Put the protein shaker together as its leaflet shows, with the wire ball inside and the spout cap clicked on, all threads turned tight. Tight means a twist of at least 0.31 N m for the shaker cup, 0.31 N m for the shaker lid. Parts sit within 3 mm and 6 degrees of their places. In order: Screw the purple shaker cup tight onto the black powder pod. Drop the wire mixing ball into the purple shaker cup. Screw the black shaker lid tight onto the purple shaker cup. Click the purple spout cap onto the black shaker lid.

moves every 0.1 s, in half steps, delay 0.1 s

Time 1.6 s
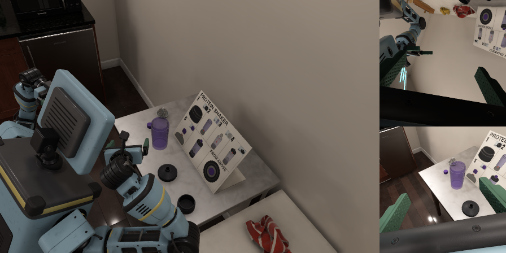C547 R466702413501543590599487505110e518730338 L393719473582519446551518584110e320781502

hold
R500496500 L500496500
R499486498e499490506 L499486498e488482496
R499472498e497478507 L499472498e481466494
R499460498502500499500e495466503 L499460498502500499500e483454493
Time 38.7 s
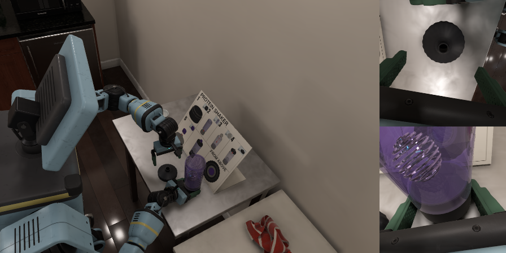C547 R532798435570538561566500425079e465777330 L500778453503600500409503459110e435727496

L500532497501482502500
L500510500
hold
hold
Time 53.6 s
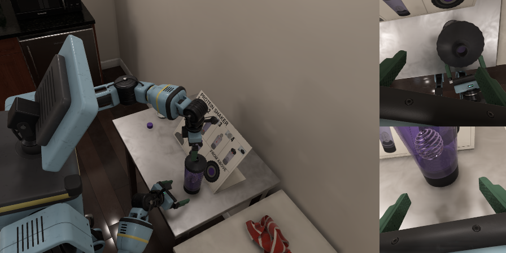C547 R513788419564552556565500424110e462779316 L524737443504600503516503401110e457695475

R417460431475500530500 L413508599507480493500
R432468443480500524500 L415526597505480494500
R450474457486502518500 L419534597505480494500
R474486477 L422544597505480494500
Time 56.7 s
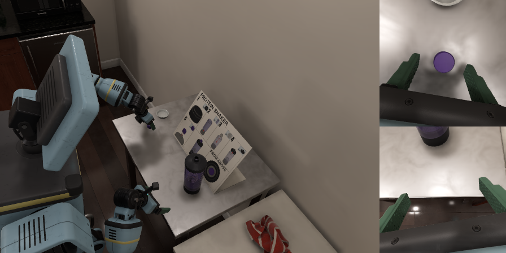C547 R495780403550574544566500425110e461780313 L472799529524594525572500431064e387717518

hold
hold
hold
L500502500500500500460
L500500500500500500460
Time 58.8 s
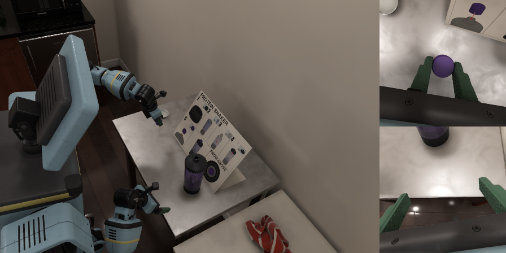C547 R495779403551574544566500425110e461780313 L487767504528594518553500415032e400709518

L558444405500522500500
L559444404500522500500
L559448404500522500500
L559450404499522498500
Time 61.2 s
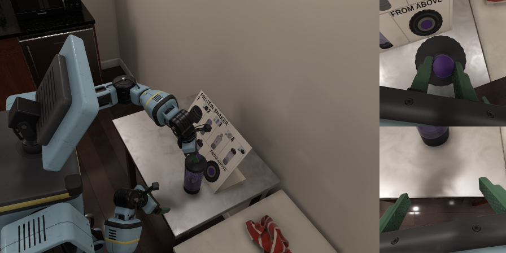C547 R495780403551574544566500425110e461780313 L531745433535594500499500400032e453701482

L503522500
L503524500
L503530500
L503530500
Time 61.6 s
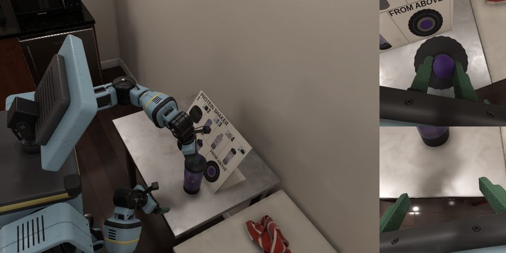C547 R495779403551574544566500425110e461779313 L532747434537593500499500400032e452703482

L503528500
L500518500
L500508500
L498496501
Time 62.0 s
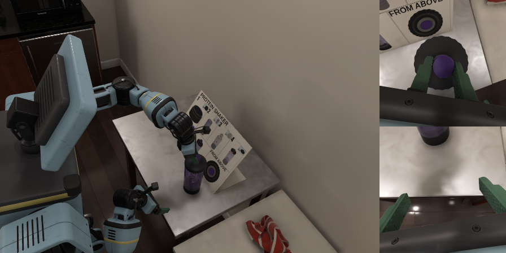C547 R494780403550574544566500425110e461780313 L532747434537593500499500400032e452703483

L497486500
L497484500
hold
L500496500
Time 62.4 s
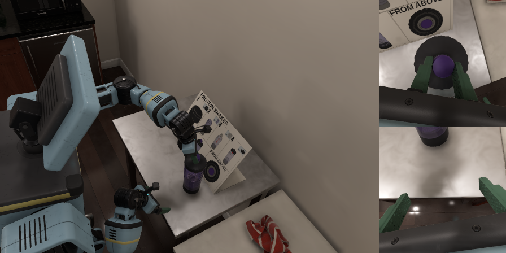C547 R495779403551574544566500425110e461780313 L531746433535594500499500400032e453702483

hold
hold
L500500500
hold
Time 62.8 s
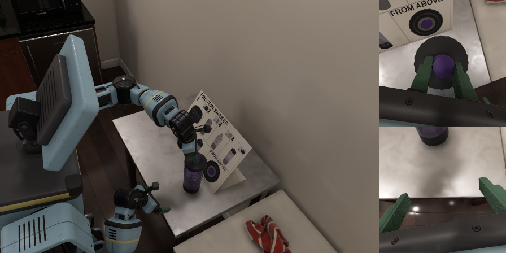C547 R495779403551574544566500425110e461780313 L531745434535593500499500400032e453701483

hold
L500506500
L500512500
L500512500
L500508500
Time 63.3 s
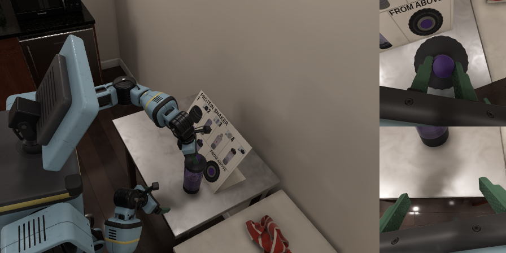C547 R495779403551574544566500425110e461780313 L531747434535594500499500400032e453702483

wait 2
L500502500
hold
L500502500500500500528
hold
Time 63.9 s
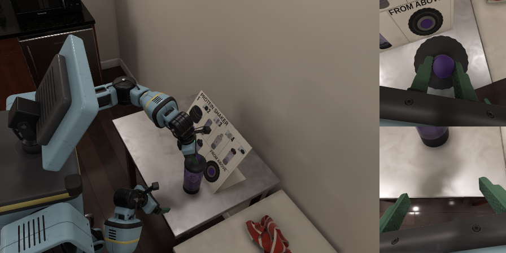C547 R495780403551574544566500425110e461780313 L531747434536593500499500400032e452702483

hold
hold
L499498498
L493482500
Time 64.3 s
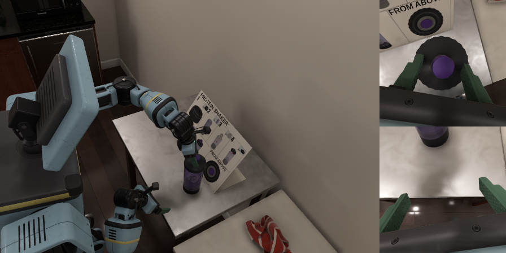C547 R495780403551574544566500425110e461780313 L531747434536593500499500400060e452703483

L483460500
L465444503
L448440503
L431450503
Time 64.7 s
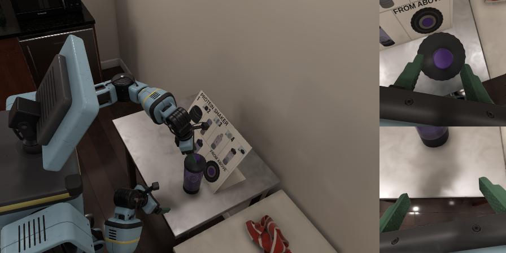C547 R495779403551574544566500425110e461780313 L527740433536593500499500400060e451699485

L422464501
L431474503
L448480503
L471490501
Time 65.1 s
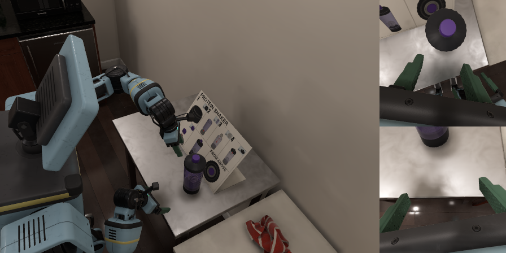C547 R495780403551574544566500425110e461780313 L512731434536593500499500400060e444694492

hold
hold
hold
hold
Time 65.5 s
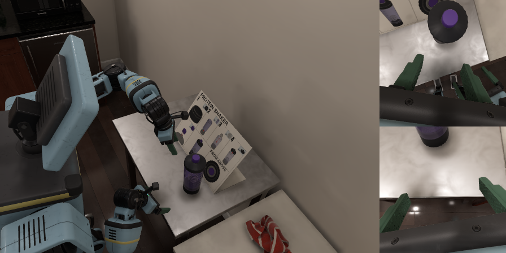C547 R495780403551574544566500425110e461780313 L509730434536593500499500400060e443694494

hold
hold
hold
hold
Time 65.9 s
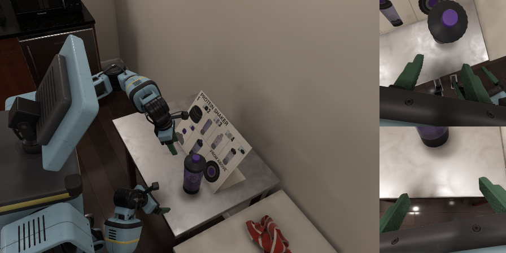C547 R495780403551574544566500425110e461780313 L509730434536593500499500400060e443694494

hold
hold
hold
hold
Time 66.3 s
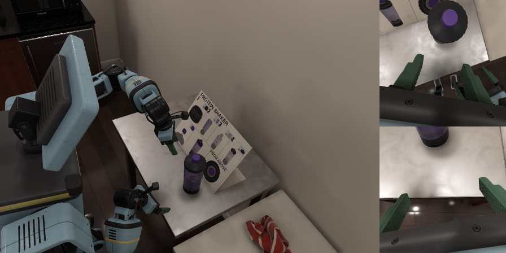C547 R495780403551574544566500425110e461780313 L509730434536593500499500400060e443694494

done
